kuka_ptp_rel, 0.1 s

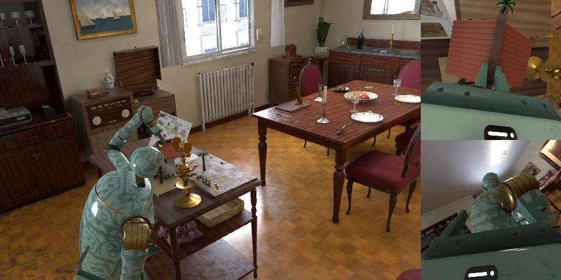R joints 11 5 132 124 -35 129 -9, 47 -318 951, 48 72 51, 84 -20 -51, 110. L joints 98 120 -29 107 -117 135 -39, 336 548 1023, 41 4 -91, 18 -98 4, 16. Torso joints 78. Base. Camera 294 -1429 1814, 15 91 -38, 98 -19 -7

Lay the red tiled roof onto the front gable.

R: PTP_REL {A1 0.06, A2 -0.01, A3 -0.02, A4 0.02, A5 -0.09, A6 0.07, A7 -0.01}
L: PTP_REL {A1 3.89, A2 2.68, A3 -2.55, A4 3.06, A5 -1.86, A6 0.36, A7 2.00}
L: GRIP(0.0)
